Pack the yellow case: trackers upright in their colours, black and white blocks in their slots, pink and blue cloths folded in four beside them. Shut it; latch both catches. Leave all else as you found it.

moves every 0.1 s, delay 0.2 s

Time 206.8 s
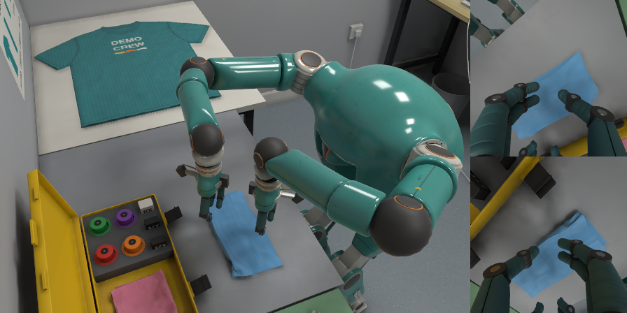C544 R488709416501600500521500598029t500476646i512522647m488522647e476658491 L518709409499600500479500402028t500523645i512478646m488478646e565635351

R506503493500484500500 L498502509500484501500e495493507
R506503493500484500500 L498503508500484500500
R506503494500484500500 L497503508500484500500
R507503494500484500500 L497503508500484500500
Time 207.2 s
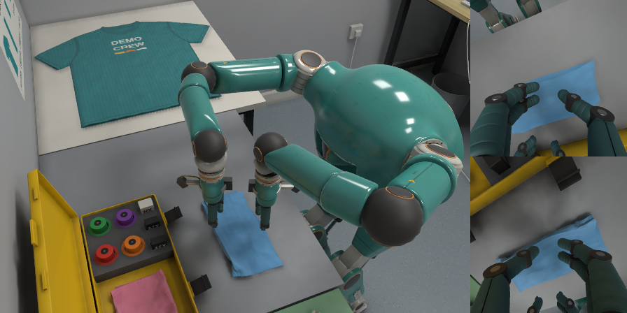C544 R490710413502600500496500600029t500476646i512522647m488522647e477659487 L518710413498600499503500400028t500523645i512478646m488478646e562633354

R506503493499485500500 L497502507500484501500
R505502494500486500500 L497502507501486501500
R505502495500488500500 L498502506501488500500
R504501497500492500500 L499502504500491500500
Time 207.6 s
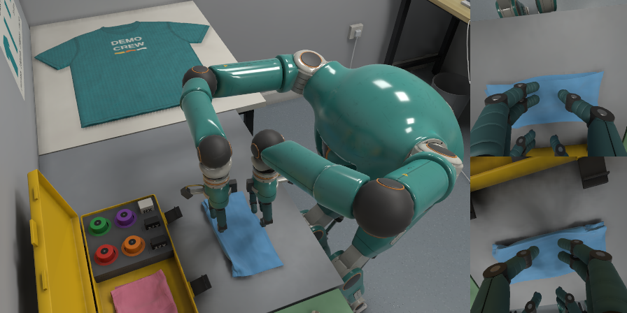C544 R493712410502600501473500596029t500476646i512522647m488522647e478660484 L516712416497600499527500404028t500523645i512478646m488478646e559632357

R502501498500495500500 L499501502500495500500
L500500501500498500500e500496503
R500500500500499500500
hold
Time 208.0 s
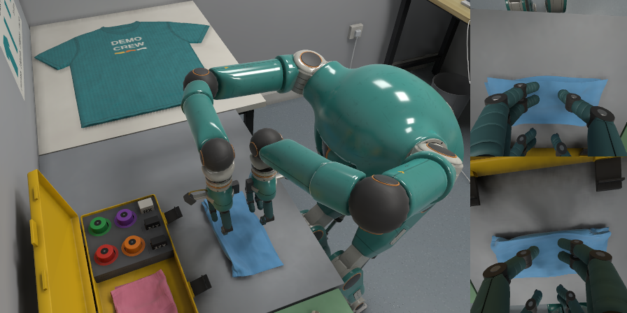C544 R494712409502600501465500594029t500476646i512522647m488522647e478660482 L516712417498600499536500407028t500523645i512478646m488478646e558632359

R500500500
L499500500
R501502500 L499502500
R501504500 L499504500
R501507500 L497506500
